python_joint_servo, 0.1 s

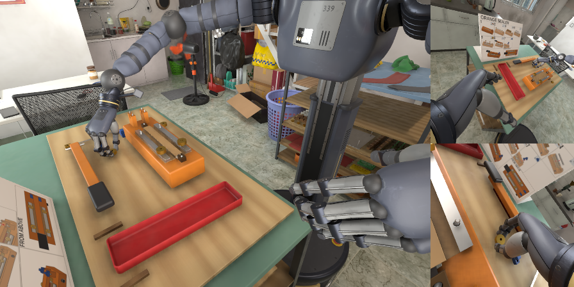R joints 77 49 -105 65 114 -31 -32, 649 -330 28, 0 0 -100, 83 55 0, 19, tips 15 29 125, 24 62 126, 7 64 125, -10 43 56, -22 42 50. L joints 34 50 -7 86 102 -89 20, 517 297 255, -36 -74 -57, -93 31 18, 96, tips 15 12 123, 21 -106 124, 4 -106 125, -13 -107 122, -28 -104 102. Torso joints 731. Base. Camera 766 371 441, -51 -67 -54, -78 63 -3
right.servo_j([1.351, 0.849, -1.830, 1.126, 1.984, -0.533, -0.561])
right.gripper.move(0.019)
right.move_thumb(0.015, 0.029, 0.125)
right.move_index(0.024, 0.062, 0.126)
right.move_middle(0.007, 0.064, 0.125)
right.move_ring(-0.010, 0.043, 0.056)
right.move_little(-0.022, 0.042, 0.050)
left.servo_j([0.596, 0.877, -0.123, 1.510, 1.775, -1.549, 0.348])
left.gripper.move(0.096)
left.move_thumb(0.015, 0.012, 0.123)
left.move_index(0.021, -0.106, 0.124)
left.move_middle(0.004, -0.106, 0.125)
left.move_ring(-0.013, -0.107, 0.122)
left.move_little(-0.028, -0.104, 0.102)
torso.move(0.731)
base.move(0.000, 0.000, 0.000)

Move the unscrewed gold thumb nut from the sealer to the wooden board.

right.gripper.move(0.022)
right.move_thumb(0.015, 0.027, 0.125)
right.move_index(0.024, 0.065, 0.126)
right.move_middle(0.007, 0.067, 0.125)
right.move_ring(-0.010, 0.044, 0.056)
